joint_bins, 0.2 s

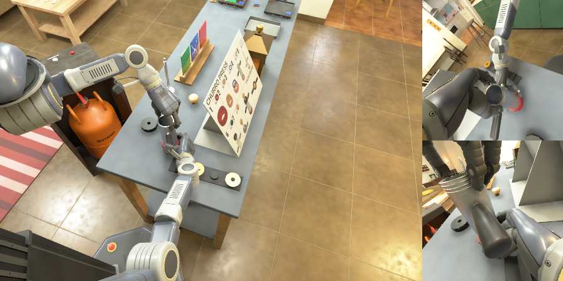R joints -39 40 -38 27 106 -24 -31, 350 340 19, -48 61 -63, 76 64 4, 60, tips 15 12 124, 23 87 127, 6 86 125, -10 43 56, -22 42 51. L joints -77 -53 93 101 87 -82 -65, 349 344 161, 0 0 -100, -50 87 0, 49, tips 15 -12 124, 25 -76 125, 6 -75 125, -10 -42 56, -22 -42 51. Torso joints 713. Base. Camera 309 -202 874, 19 50 -84, 95 -31 3

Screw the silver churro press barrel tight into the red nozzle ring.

128 128 128 128 128 128 128 118 128 128 128 128 128 128 128 128 128 128 128 128 128 128 128 88 118 142 96 146 86 58 91 128 128 128 128 128 128 128 128 128 128 128 128 128 128 128 128 128 128 128
